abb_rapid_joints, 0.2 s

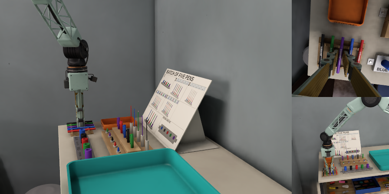R joints 32 60 75 0 46 -123, 835 -502 834, 0 0 -100, -100 -2 0, 17. Torso joints 152. Camera -449 -431 1223, 94 -28 -21, -29 -96 -1
MoveAbsJ [32.0,59.6,75.0,0.1,45.6,-122.9], vmax, fine, tool0;
g_MoveTo 17.1;
Set_torso [152.4];

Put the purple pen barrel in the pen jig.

g_MoveTo 0.2;
